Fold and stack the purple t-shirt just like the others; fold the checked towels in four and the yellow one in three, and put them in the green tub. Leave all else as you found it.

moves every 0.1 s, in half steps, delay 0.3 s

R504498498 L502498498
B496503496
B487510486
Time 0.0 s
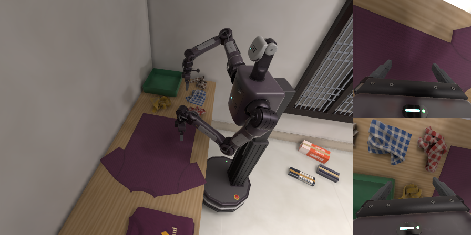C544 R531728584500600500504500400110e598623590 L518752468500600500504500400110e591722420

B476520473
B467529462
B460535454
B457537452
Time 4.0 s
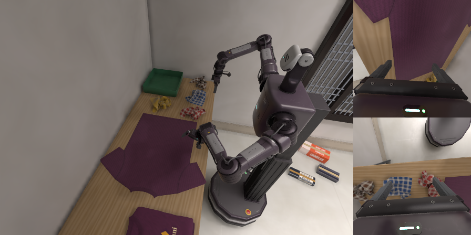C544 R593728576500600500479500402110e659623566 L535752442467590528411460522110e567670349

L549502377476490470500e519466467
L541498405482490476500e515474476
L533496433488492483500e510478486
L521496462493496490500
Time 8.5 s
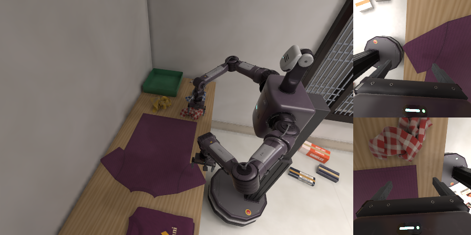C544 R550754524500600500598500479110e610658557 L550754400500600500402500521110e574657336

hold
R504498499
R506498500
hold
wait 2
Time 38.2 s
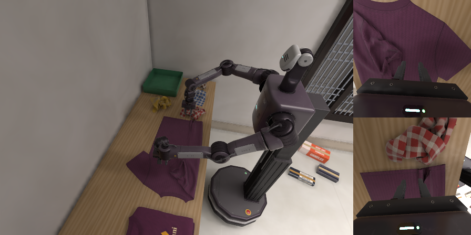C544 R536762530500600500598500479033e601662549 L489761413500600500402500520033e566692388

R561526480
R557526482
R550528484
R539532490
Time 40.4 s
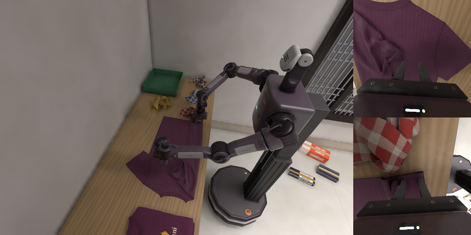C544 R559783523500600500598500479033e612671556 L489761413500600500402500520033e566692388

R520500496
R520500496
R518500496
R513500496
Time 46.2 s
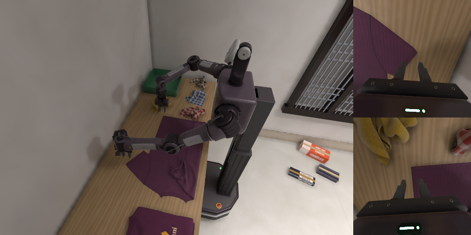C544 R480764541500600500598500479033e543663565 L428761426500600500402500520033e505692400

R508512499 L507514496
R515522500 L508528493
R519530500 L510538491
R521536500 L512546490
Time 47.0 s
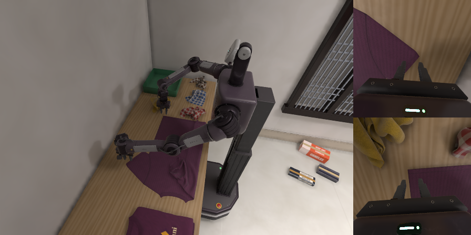C544 R484772541500600500598500479033e545667565 L429772424501600500402501520033e507694399

R503526501 L504524499
R504520499 L504516499
R504512499 L504512499
R501506497
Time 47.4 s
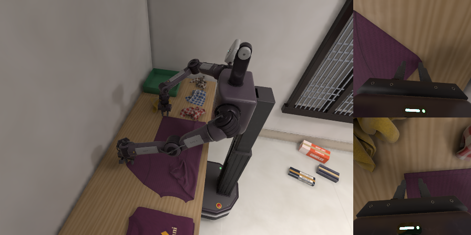C544 R486780541500600500598500479033e544671564 L430780423500600500402500521033e507694400

L506500500
R502500499
hold
hold
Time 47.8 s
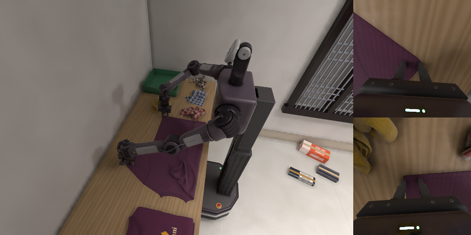C544 R486783541500600500598500479033e544672563 L429783423500600500402500521033e506694401

hold
R502500499
R502502499 L504500499
R502504499
R502504499 L506500500
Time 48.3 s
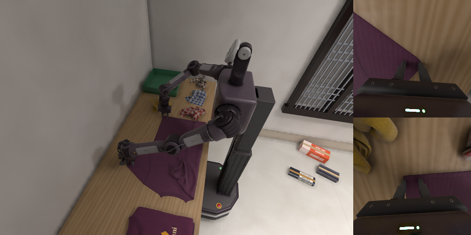C544 R486783541500600500598500479033e544672563 L430783423500600500402500521033e507694401

R502506499
L506502498
R502504499500500500497 L506504498500500500497
hold
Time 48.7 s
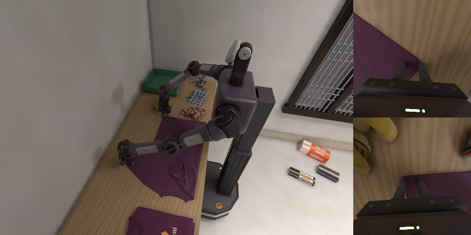C544 R486784541500600500598500479033e544672562 L429783423500600500402500521033e506693401

hold
hold
R502504499501500502497 L506502500500498500497
hold
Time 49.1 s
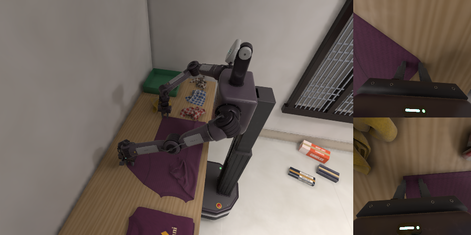C544 R486784541501600500598499479031e543673562 L429784423499600500402499521031e506693401

R502504499501500502497 L506504498500500500497
hold
R502504499500500500497 L508502498499500498497
hold
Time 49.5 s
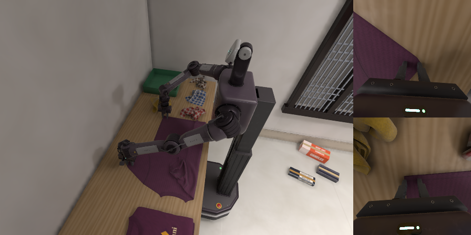C544 R486784541500600500598500479026e544673562 L429784423499600500402499521025e506693401

R500502500500500500497 L506504498500500500497
hold
R502504499501500502497 L508504498500500500497
hold
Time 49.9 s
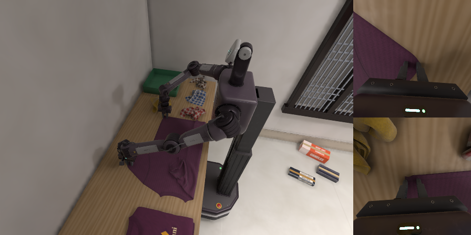C544 R486784541500600500598500479021e544673562 L429784423500600500402500521020e506693401

R502504499500500500497 L508502498500500500497
hold
R502504499501498502497 L506504498500500500497
hold
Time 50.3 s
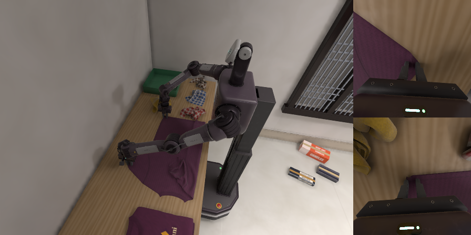C544 R486784541500600500598500479017e544673562 L429784423499600500402499521015e506693401

R502504499500500500497 L506504498499500498497
hold
R502504499500500500497 L506504498500500500497
R502506499
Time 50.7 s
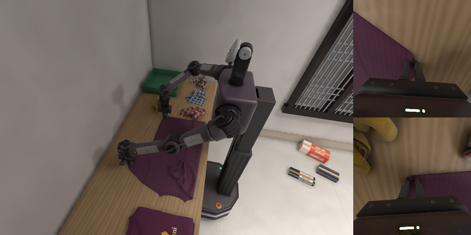C544 R486784541500600500598500480014e544673563 L429784423500600500402500521010e506692402

R502506499500500500497 L508502498500500500497
R502504499 L508504498
hold
R502504499500500500497
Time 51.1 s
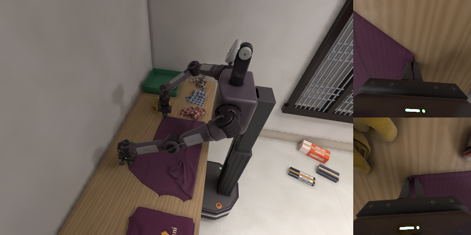C544 R486784541500600500598500479011e544673562 L429784423500600500402500521000e506693401

hold
R502506499501500502497
hold
hold
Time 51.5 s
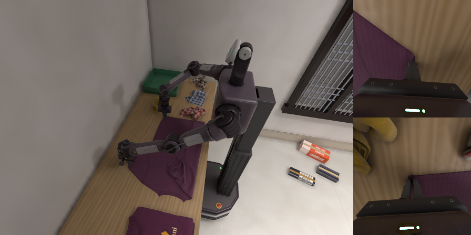C544 R486784541500600500598500479007e544673562 L429784423500600500402500521000e506693401

R502504499
hold
R502504499500500500507
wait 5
L508498498
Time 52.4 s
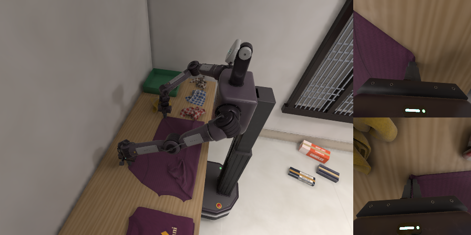C544 R486784541499600500598500479003e544673563 L429784423500600500402500521000e506693401

L508492498
L506486498
L504480499
L504476499
L504476499
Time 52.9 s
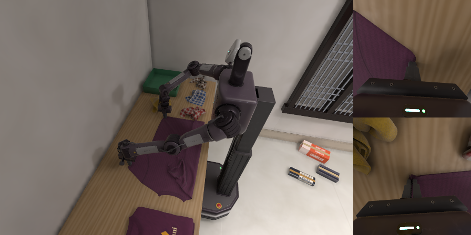C544 R486784541500600500598500479004e544673563 L430782423500600500402500521000e507694400

L504482499
L504488499
hold
hold
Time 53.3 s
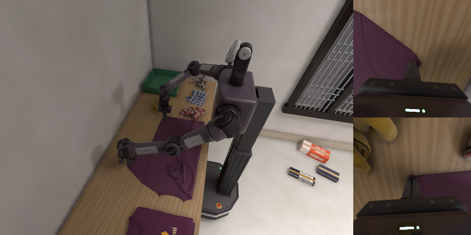C544 R486784541500600500598500479003e544672563 L430778423500600500402500521000e507694399

hold
hold
hold
L503498501
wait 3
L504498501500500500507
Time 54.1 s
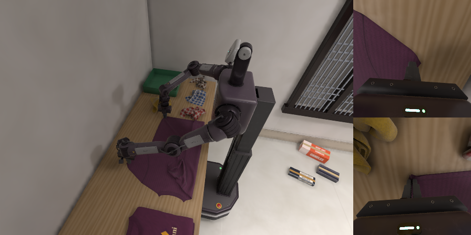C544 R486784541500600500598500479003e544672563 L430778423500600500402500521000e507694399

L506498500500500500515
L508498499
L510498499500500500531
L512500498
L513500500500500500531
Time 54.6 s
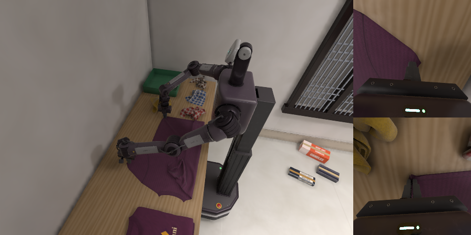C544 R486784541500600500598500479003e544672563 L430778423500600500402500521000e507695399

L513500500
L511500501500500500506
L510500499
hold
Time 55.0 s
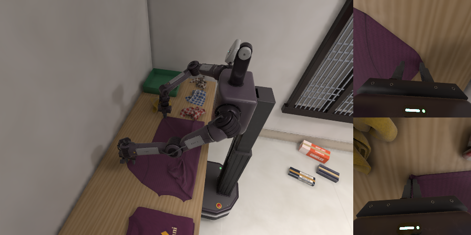C544 R486784541500600500598500479003e544672563 L432778423500600500402500521043e509697398

hold
hold
L503500501
L504504501
L504508499
